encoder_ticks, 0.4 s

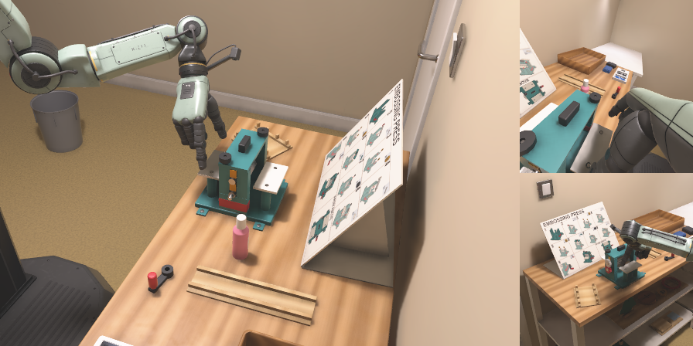R joints -37 18 85 -42 -108 121, 577 186 132, 33 2 -94, 2 -100 -1, 76, tips 19 -9 148, 19 121 149, 8 53 89, -13 48 79. Torso joints 763. Camera 938 -666 774, -22 76 -61, 95 31 5
1624,2254,3016,1572,820,3424,76,19,-9,148,19,121,149,8,53,89,-13,48,79,763

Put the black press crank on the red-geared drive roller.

1653,2233,3039,1506,846,3180,51,19,10,149,19,102,150,8,53,89,-13,48,80,763
